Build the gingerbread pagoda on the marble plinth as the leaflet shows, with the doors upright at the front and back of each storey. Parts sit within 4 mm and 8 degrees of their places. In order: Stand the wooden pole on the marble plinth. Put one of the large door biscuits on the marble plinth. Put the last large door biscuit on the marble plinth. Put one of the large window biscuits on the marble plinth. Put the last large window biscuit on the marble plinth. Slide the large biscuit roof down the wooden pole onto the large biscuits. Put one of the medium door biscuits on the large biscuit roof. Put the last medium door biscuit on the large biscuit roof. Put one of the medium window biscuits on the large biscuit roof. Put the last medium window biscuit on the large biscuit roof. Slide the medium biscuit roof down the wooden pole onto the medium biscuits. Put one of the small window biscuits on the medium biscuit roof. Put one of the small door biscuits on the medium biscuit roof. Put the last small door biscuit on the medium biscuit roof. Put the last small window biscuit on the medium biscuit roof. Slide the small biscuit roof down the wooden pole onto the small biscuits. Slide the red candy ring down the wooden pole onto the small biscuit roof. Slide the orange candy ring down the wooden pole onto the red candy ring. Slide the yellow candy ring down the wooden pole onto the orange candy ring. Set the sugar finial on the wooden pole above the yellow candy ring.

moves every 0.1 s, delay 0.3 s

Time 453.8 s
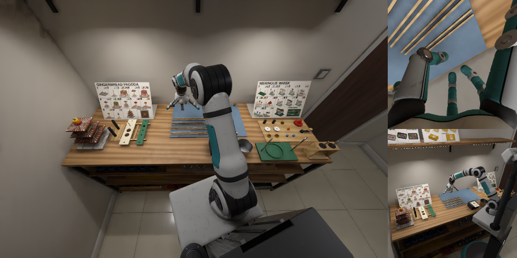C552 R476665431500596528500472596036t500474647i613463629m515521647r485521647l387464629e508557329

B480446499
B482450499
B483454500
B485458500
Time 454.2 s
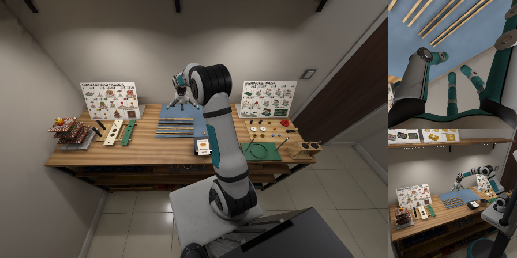C552 R476665431500596528500472596036t500474647i613463629m515521647r485521647l387464629e505557329

B487463500
B489468499
B490474499
B492479500
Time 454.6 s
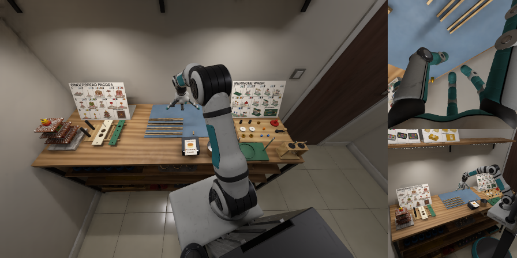C552 R476665431500596528500472596036t500474647i613463629m515521647r485521647l387464629e508557329

B495485500
B497491500
hold
hold
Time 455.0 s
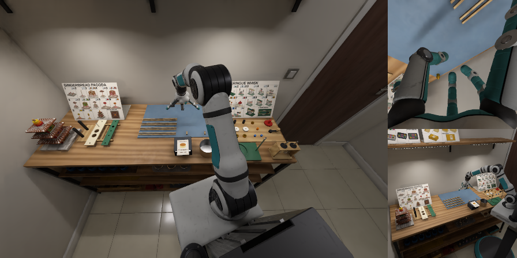C552 R476665432500596528500472596036t500474647i613463629m515521647r485521647l387464629e508557330

hold
hold
hold
R504486501500498500500
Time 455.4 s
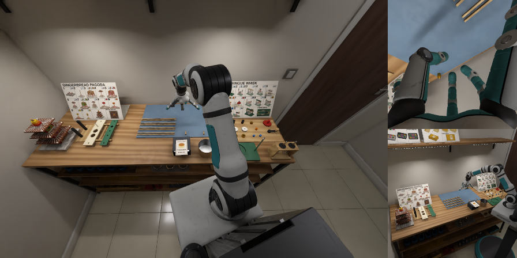C552 R476665431500596528500472596036t500474647i613463629m515521647r485521647l387464629e508557329

R508474506500495500500
R522472519501494500500
R536482533501495501500
R545498541
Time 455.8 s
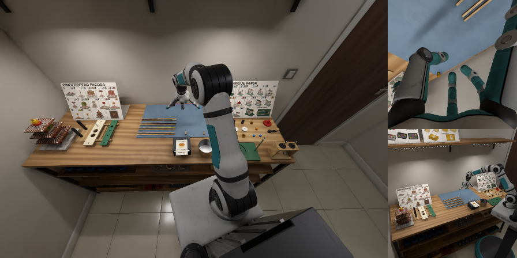C552 R477660433499596528496472596036t500474647i613463629m515521647r485521647l387464629e510555328

R546512542500500500500
R544523539501502500500
R542528537502503500500
R538530533
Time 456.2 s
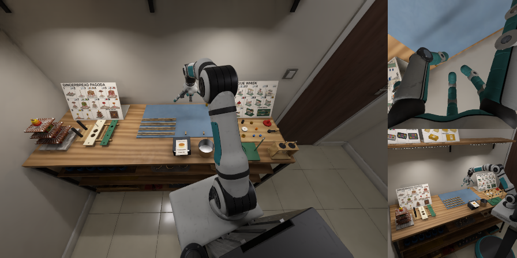C552 R491657446497596528492472596036t500474647i613463629m515521647r485521647l387464629e514559334

R535531529501502500500
R531531526501502500500
R529530524501502499500
R527528522501502499500
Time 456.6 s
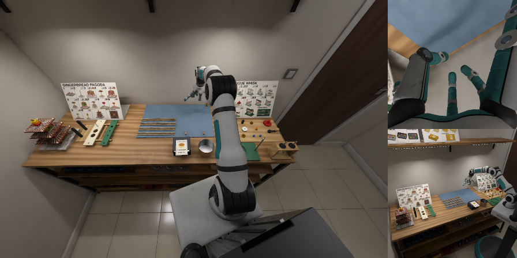C553 R510671463498596529496471596036t500474647i613463629m515521647r485521647l387464629e521577349

R525527521501502500500
R522525518
R519521515
R511512508
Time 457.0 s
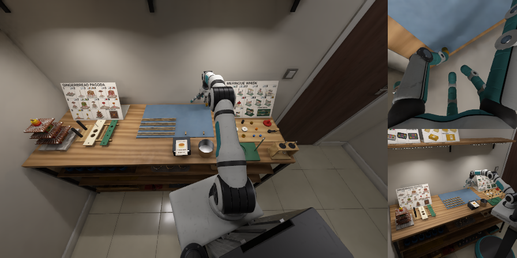C553 R520682472499596529498471596036t500474647i613463629m515521647r485521647l387464629e525590355

R504503502
hold
hold
hold
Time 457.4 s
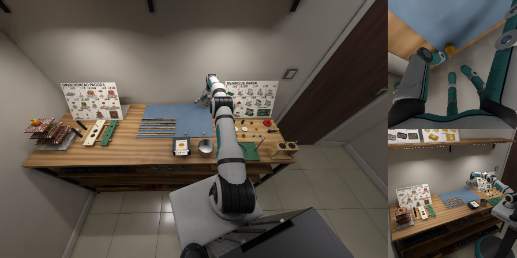C553 R527690477499596529498471596036t500474647i613463629m515521647r485521647l387464629e528606359

hold
R499499499
hold
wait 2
R499512498
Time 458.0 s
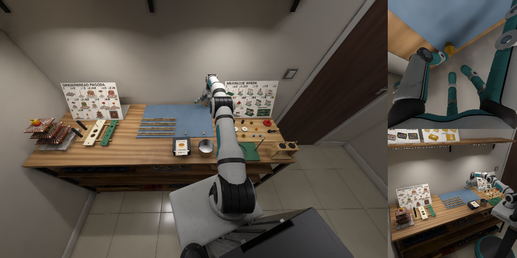C553 R526690478499595530498470595036t500474647i613463629m515521647r485521647l387464629e528606360

R497525497
R498531497499500500500
R500525498
R501515498
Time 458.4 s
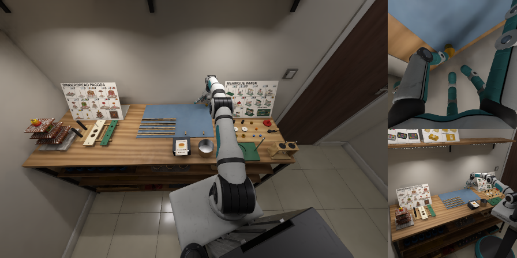C553 R526695477499596529498471596036t500474647i613463629m515521647r485521647l387464629e528609360

hold
hold
R500500499t500501500m499498500r501498500
R500501499t500505500m497496500r503496500
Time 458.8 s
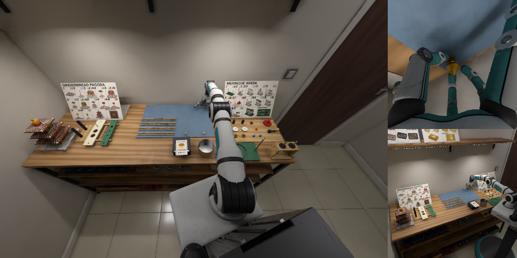C553 R526702477499596529499471596036t500475647i613463629m515521647r485521647l387464629e528614361

Rr503496500
Rt500504501m496496500r503496500
Rt500504501m496495500r503496500
Rt500504500r503496500
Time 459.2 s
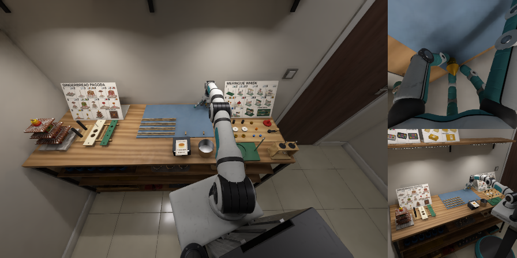C553 R526703477499596529498471596028t500479646i613463629m513518647r487518647l387464629e528615361

Rt500500499m496495500r504495500
Rm496495499r504495499
Rt500504499i499500501m498497498r502498498l501500501
Rt500510496i497501503m497495496r503496496l504501504
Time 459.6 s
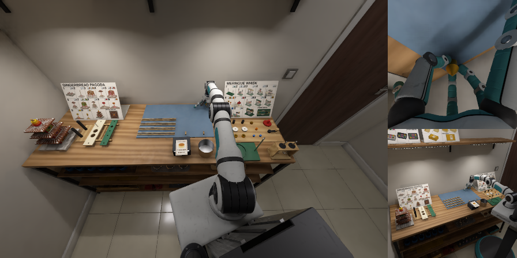C553 R526703477499596529498471596019t500483647i613463629m510514648r489514647l387464629e528615361

Rt500515493i494502506m495492494r505493494l506502505
Ri493503507m494490493r505491494l506502505
Ri493502506l506502505
Ri493502506m495490494l506502505
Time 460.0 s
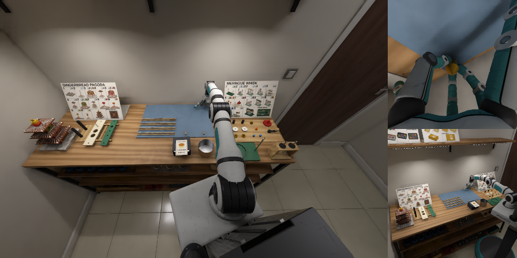C553 R526703477499596529498471596016t500484646i611464631m509513647r491513646l390464632e528615361

Rl506502505
Rt500513493i496501503l506502504
Rl506502504
hold
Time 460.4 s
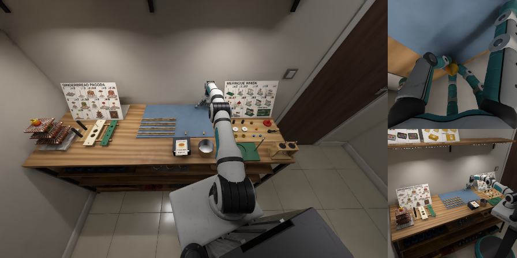C553 R526703477499596529498471596015t500484646i603466638m508512646r491513646l396466637e528615361

Rm496491495r504491496l505501503
hold
hold
R500489493
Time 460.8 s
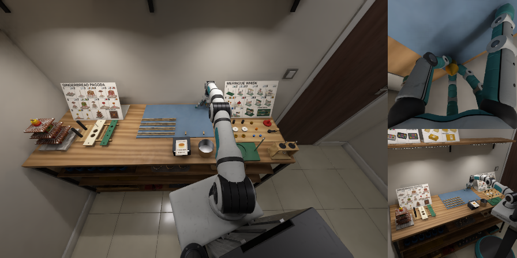C553 R526703477499596529498471596015t500484646i600467640m509512646r491513646l403469642e528615361

R501480488
R501471482m496490495r503490495l502501501
R500470476500501500500
R495467473499504501500
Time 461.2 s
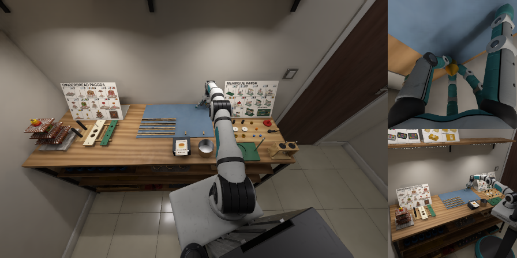C553 R526700476499596529498471596015t500484646i600467640m509512646r491513646l406469643e528612360

R488467471498508503500
R474466469496511505500
R461466466495513506500l502501501
R452468463495514506500
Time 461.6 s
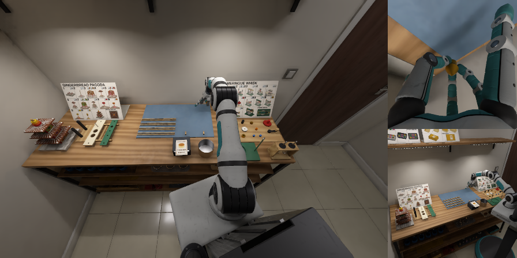C553 R524686465499596529505471596015t500484646i600467640m509512646r491513646l407470644e527585353

R450470462495515506500
R450473462494515506500
R450476462493516506500
R449479462493516505500
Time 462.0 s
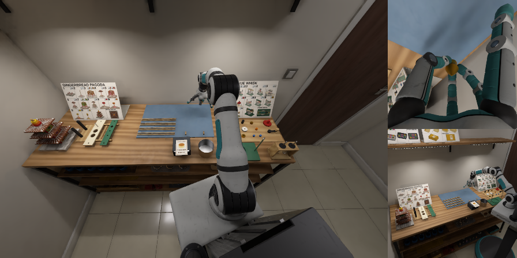C553 R505673450496597523526478594015t500484646i600467640m509512646r491513646l409471645e520569343

R449480462493516504500
R452480464494515504500
R455480466494514504500
R457481468494514503500m497490495r503490495l501500500
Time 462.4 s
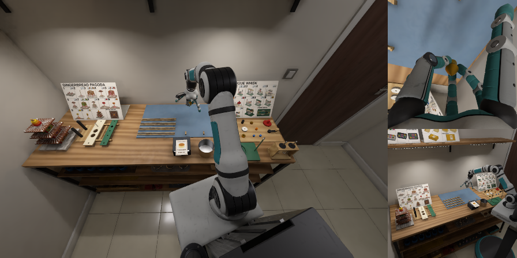C552 R484663434494599516549489587015t500484646i600467640m509512646r491513646l409471645e512560334

R459482470494513502500
R461482472494512501500
R463482473495511501500l501500500
R465483474495510501500
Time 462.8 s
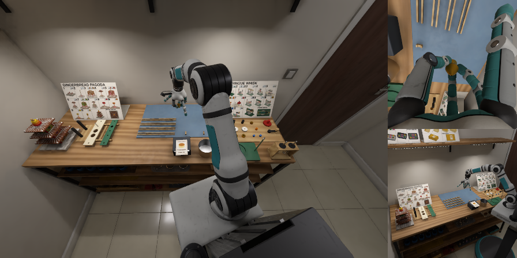C552 R465656420493599509566498575015t500484646i600467640m509512646r490512646l410471645e507555327

R466484474495510501500
R467484476496510500500
R469484477496509500500
R472485479496508499500
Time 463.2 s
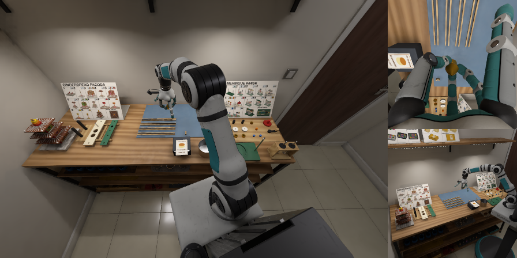C552 R449649409493600503577503564015t500484646i600467640m509512646r490512646l411471645e501554322

R476488482497507499500
R486493488498504500500
hold
hold
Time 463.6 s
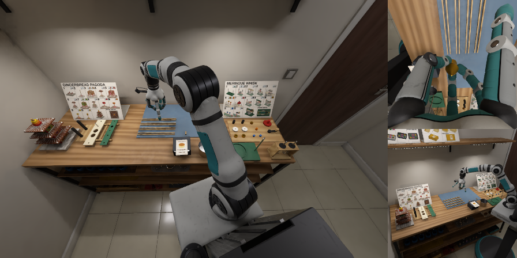C552 R438644401495600500584505554015t500484646i600467640m509512646r490512646l411471645e498554320

hold
Rt500514492m498490495r502490495
hold
hold
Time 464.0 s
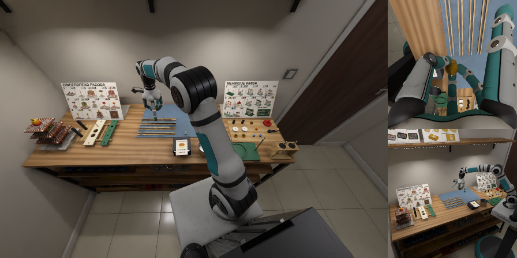C552 R435643399494600499585505552015t500484646i600467640m509512646r490512646l411471645e496554319

R502499500
hold
R502499500
Rt500510495m500493497r500493497
